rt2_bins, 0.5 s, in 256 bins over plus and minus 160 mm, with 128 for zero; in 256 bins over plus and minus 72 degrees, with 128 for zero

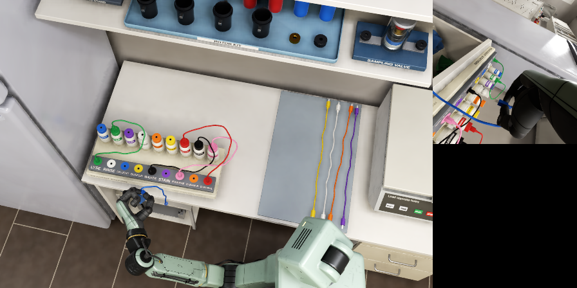R 347 512 944, 90 -39 -20, 39 92 -1, 0, tips 23 42 128, 25 68 131, 8 54 76, -13 52 67. Base. Camera -177 210 2530, 41 4 -91, 6 -100 -2

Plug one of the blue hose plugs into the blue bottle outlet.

0 164 224 157 130 133 136 255 128 128 128 128 128 128 128 128 128 128 128 128 128 128 128
